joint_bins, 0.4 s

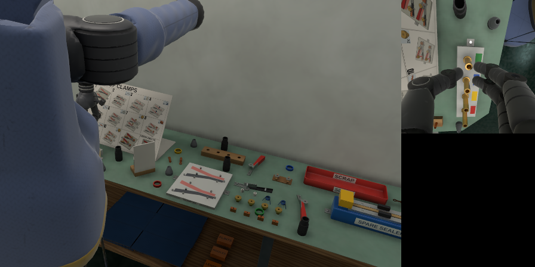R joints 91 29 -111 109 -68 -3 20, 655 -78 131, -6 4 -100, -86 51 7, 18, tips 0 -21 177, 15 19 178, -15 19 178. Torso joints 843. Base. Camera -673 -316 863, 85 -16 -49, -16 -99 6

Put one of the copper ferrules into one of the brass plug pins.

132 129 131 130 124 132 130 30 128 128 128 128 128 128 128 128 128 128 128 128 128
